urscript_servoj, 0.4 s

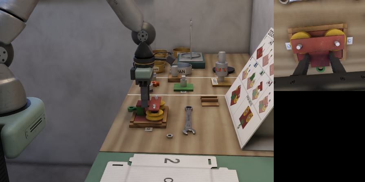R joints 41 35 -27 118 27 34 3, 240 -396 62, 0 1 -100, -100 0 0, 48. Torso joints 525. Camera -811 -531 459, 94 14 -32, 14 -99 -4
servoj([0.7194, 0.6069, -0.4628, 2.0613, 0.4776, 0.5851, 0.0537])
rq_move(145)
set_torso([0.525])

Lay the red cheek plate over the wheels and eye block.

servoj([0.7218, 0.6097, -0.4600, 2.0624, 0.4803, 0.5807, 0.0511])
rq_move(122)
